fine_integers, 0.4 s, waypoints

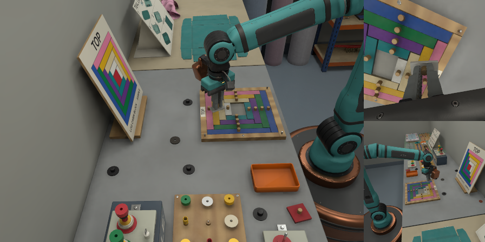R 580 77 94, 0 1 -100, 82 58 1, 10. Camera 638 907 767, 7 -74 -67, -100 -3 -6
57982,7703,9361,14429,27903,105,1042

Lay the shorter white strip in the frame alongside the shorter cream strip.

50549,-236,8701,19387,24719,2,19
